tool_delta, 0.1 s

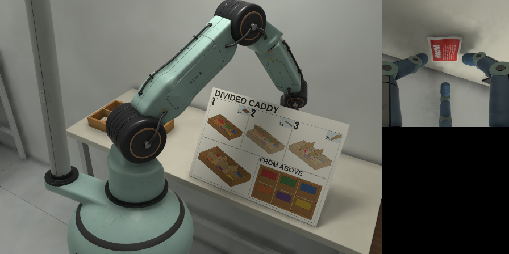R 329 763 1105, -1 91 41, -88 -20 42, 60, tips 0 -38 146, 33 19 147, -33 19 147. Base. Camera 1647, 0 55 83, 100 -1 0

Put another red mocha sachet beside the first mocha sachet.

R503497511500500500487t500508500i493496500m507495500 B500500500
